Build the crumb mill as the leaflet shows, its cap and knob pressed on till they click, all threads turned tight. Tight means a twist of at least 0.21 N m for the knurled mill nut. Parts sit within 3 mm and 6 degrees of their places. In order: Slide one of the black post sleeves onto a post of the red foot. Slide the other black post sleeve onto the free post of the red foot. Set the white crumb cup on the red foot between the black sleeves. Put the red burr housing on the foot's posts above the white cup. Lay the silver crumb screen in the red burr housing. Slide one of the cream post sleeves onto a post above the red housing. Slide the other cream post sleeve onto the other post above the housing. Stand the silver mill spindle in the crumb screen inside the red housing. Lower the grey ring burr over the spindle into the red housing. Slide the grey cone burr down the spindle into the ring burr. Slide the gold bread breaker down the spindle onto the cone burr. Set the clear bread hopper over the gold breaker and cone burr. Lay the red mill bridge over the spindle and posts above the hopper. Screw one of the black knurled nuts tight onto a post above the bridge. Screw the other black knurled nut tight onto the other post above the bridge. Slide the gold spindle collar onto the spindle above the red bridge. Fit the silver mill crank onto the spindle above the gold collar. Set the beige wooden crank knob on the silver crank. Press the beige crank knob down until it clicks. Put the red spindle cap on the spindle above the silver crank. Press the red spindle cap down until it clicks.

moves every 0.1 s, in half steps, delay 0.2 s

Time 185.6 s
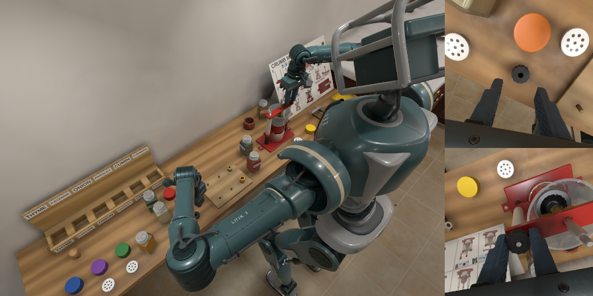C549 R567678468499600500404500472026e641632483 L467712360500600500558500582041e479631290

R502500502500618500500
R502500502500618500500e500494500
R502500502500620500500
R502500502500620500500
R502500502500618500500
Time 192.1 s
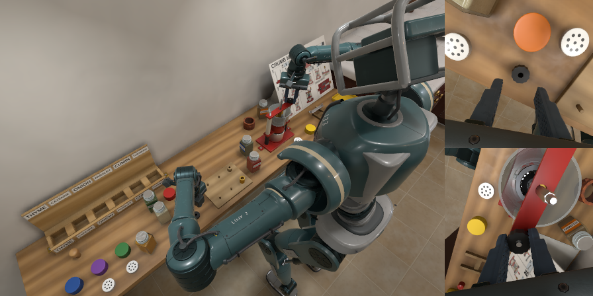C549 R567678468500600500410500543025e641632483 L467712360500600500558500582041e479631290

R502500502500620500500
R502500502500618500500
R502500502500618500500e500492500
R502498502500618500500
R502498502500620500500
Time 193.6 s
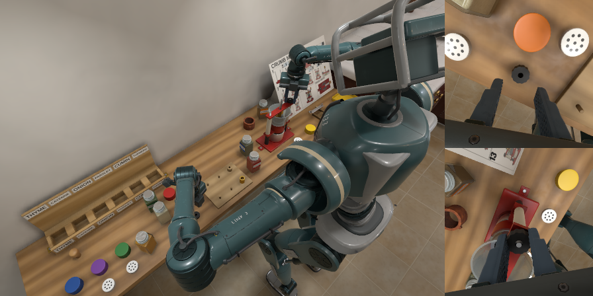C549 R567678468500600500591500458025e641631483 L467712360500600500558500582041e479631290

hold
hold
R500498502500500500510
hold
hold
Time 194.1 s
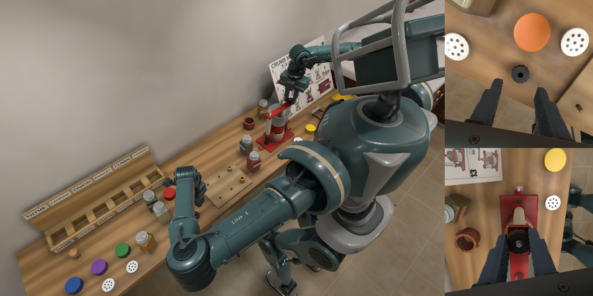C549 R567678468500600500579500439025e641632483 L467712360500600500558500581041e479631290

hold
R500500500500494500500
R500500500500454500500
R500500500500412500500
R500500500500388500500
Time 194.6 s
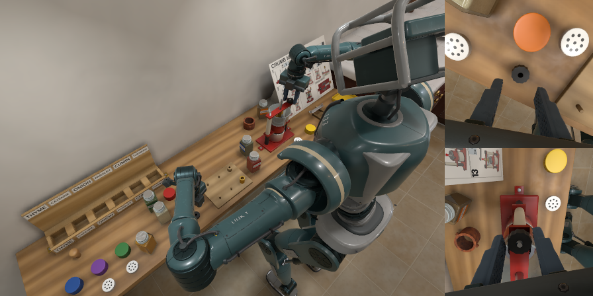C549 R567678468500600500586500450035e641632483 L467712360500600500558500582041e479631290

R500500500500384500500e500498500
R500500500500384500500
R500500500500384500500
R500500498500382500500
R500500500500382502500e502496500
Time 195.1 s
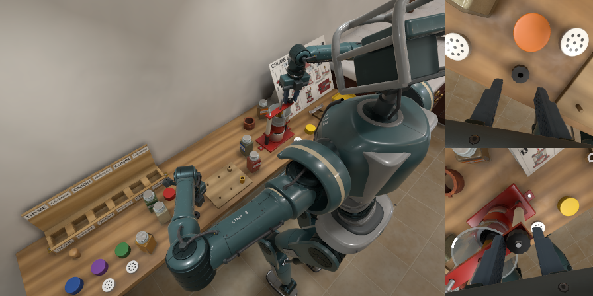C549 R567678468500600500588500547035e641632483 L467712360500600500558500582041e479631290

R500500500500384502500
R502500500500384500500
R500500500500384500500
R500500500500384500500
R500500500500384500500
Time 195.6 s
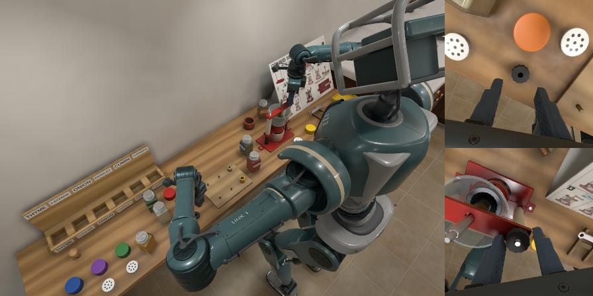C549 R567678468500600500493500600035e641632483 L467712360500600500558500581041e479631290

R500500500500382500500e498492500
R500500500500382500500
R500500500500384502500
R500500500500384502500
R500500500500384500500
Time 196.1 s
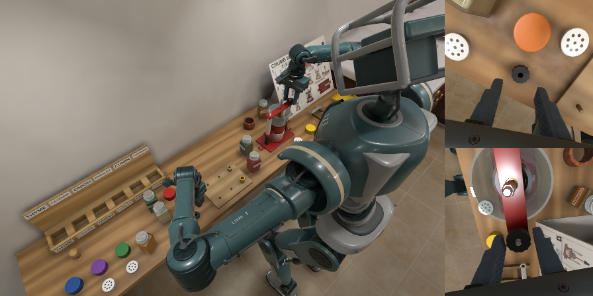C549 R567678468500600500410500544035e641631483 L467712360500600500558500582041e479631289

R500500500500384500500
R500500500500384500500
R500500500502384500500e498494500
R500500500502390500500
R500500500500428500500
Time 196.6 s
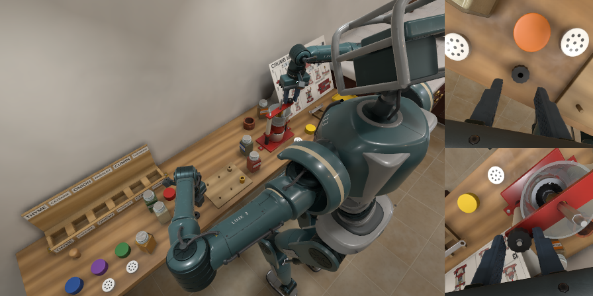C549 R567678468500600500411500454035e641632483 L467712360500600500558500582041e479631289

hold
hold
R500500500500500500481
hold
hold
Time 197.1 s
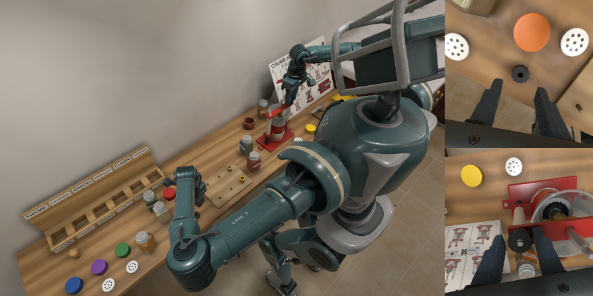C549 R567678468500600500431500428033e641632483 L467712360500600500558500581041e479631289

hold
R502500502500508500500
R502500502500548500500
R502500502500590500500
R502500502500612500500
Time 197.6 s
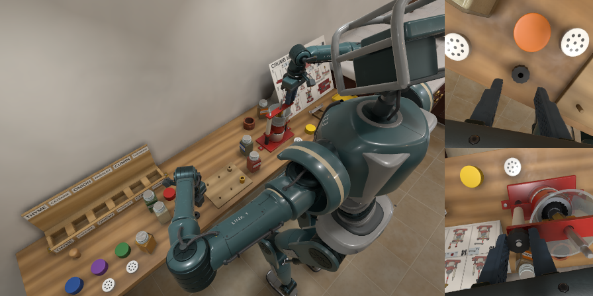C549 R567678468500600500422500437025e641632483 L466712360500600500558500582041e479631289

R502500502500618500500
R502500502500618500500
R502500502500618500500e502496500
R502500502500618500500
R502500502498620500500
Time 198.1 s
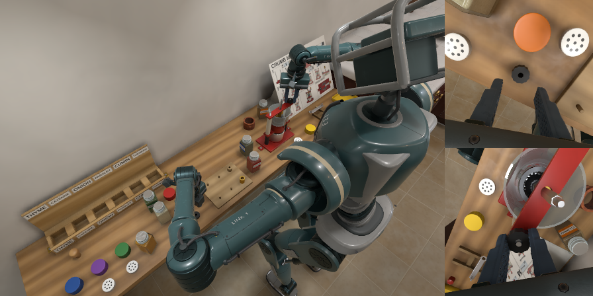C549 R567678468499600501406499533025e641632483 L467712360500600500558500581041e479631290

R500500502498620500500
R500500502500618500500e498494500
R500498502500618498500
R500498502498620500500
R500498502500620500500
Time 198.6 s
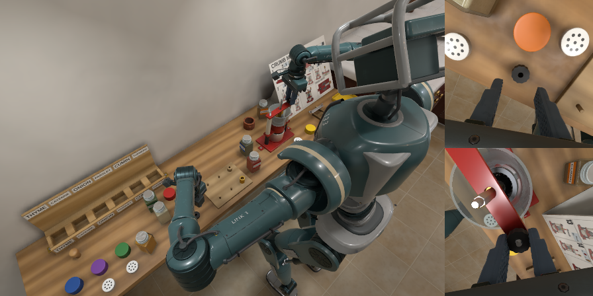C549 R567678468500600501481499598025e641631483 L467712360500600500558500581041e479631290

R500498502500618500500
R500498502500618500500
R500498502500618500500
R500498502500618500500e500494500
R500498502500618500500
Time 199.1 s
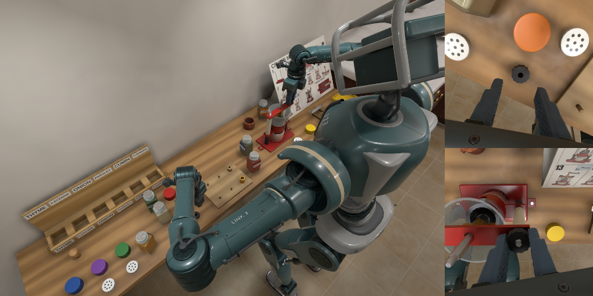C549 R567678468500600500576500565025e641632483 L467712360500600500558500582041e479631290

R500498502500618500500
R500498502500618500500
R502498502500618500500
R502498502500612500500e500494500
R502498502500572500500
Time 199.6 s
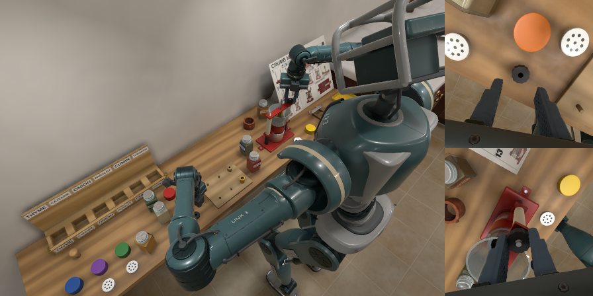C549 R567678468500600501595501467025e641632483 L467712360500600500558500582041e479631290

R502498502500530500500
hold
hold
R502498502500500500510
hold
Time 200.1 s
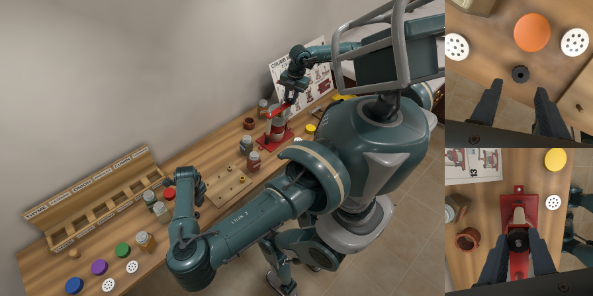C549 R567678468499600501579501439025e641631483 L466712360500600500558500582041e479631290

hold
hold
R498500500500492500500
R500500500500454500500
R500500500500412500500
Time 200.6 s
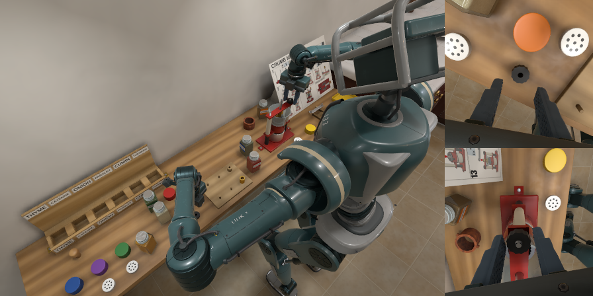C549 R567678468499600501580501440035e641631483 L467712360500600500558500582041e479631290

R500500500500388500500
R500500500500384500500
R500500500500384500500
R500500500500384500500e500496500
R500500500502382500500
